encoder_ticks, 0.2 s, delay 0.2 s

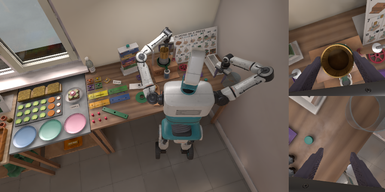R joints -24 123 19 117 -66 70 84, 383 -350 129, 0 0 -100, -75 -66 0, 70. L joints 118 20 -102 68 98 -86 -127, 621 138 280, 35 4 -94, 12 -99 0, 83. Torso joints 387. Base. Camera -613 224 1391, 54 6 -84, 3 -100 -5
1770,3448,2266,3378,1294,2839,3001,70,3389,2279,891,2820,3165,1069,602,83,387,0,0,2048

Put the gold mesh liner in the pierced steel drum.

1769,3448,2267,3378,1294,2839,3001,70,3362,2298,864,2873,3147,1119,636,78,388,0,0,2048
